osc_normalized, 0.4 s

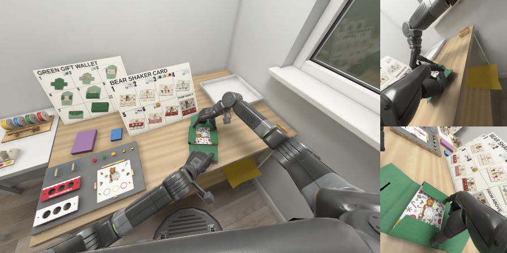R 534 -142 836, 1 1 -100, 27 96 1, 72, tips 15 -12 123, 15 106 124, 6 44 74, -10 40 66, -21 39 59. L 321 -101 833, 25 -21 -94, -72 61 -33, 0, tips 33 -78 94, 29 -110 122, 5 -40 64, -10 -37 58, -22 -37 54. Base. Head -7 50. Camera 73 -10 1429, 62 -7 -78, -12 -99 0

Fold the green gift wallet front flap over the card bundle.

[-0.003, -0.001, 0.002, 0.000, 0.000, 0.000, -0.51, 0.000, 0.000, 0.000, 0.000, 0.000, 0.000, 0.000, 0.000, 0.000, 0.000, 0.000, 0.000, 0.000, 0.000, 0.000, -0.171, 0.047, -0.208, -0.063, -0.077, 0.042, 1.00, 0.000, 0.000, 0.000, 0.000, 0.000, 0.000, 0.000, 0.000, 0.000, 0.000, 0.000, 0.000, 0.000, 0.000, 0.000, 0.000, 0.000, 0.000, 0.000, 0.000]
